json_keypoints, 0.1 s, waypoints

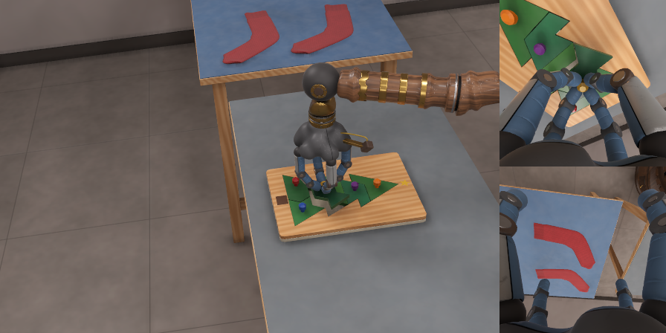R 708 -427 332, 0 0 -100, 0 100 0, 195, tips 0 -110 179, 109 0 179, 0 109 179, -109 0 179. L 485 469 78, -1 1 -100, -71 70 1, 12, tips 0 16 178, 16 0 178, 0 -15 178, -15 0 178. Base. Camera -89 1566 1145, 45 -63 -63, -85 -53 -8
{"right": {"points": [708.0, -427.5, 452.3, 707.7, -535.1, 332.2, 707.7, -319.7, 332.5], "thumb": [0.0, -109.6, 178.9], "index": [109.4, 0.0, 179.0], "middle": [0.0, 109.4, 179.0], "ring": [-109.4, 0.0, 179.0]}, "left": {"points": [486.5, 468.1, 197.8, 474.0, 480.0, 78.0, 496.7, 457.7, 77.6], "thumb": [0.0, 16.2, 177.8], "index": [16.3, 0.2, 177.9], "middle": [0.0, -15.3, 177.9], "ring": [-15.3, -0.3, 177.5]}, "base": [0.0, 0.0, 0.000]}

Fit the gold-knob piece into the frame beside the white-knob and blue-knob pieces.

{"right": {"points": [708.7, -427.6, 451.7, 708.5, -535.2, 331.7, 708.6, -319.8, 331.8]}, "left": {"points": [493.8, 462.3, 177.8, 487.5, 470.1, 57.8, 500.5, 454.8, 57.8], "thumb": [0.0, 1.7, 169.6], "index": [-6.2, 0.2, 164.0], "middle": [0.0, 6.8, 164.2], "ring": [5.3, -0.1, 165.0]}}
